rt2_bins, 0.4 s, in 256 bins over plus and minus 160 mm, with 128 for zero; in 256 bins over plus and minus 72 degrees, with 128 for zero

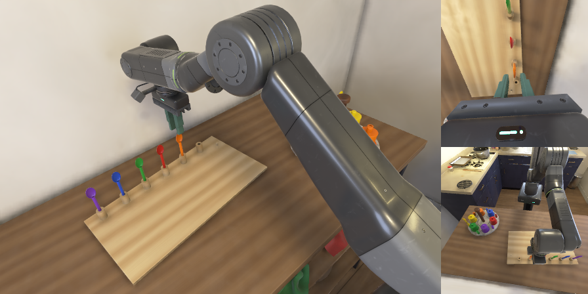R 762 98 149, 0 0 -100, 97 25 0, 24. Base. Camera 99 313 631, 68 -36 -64, -52 -85 -7

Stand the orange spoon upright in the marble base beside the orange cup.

0 128 127 120 128 128 128 199 128 128 128
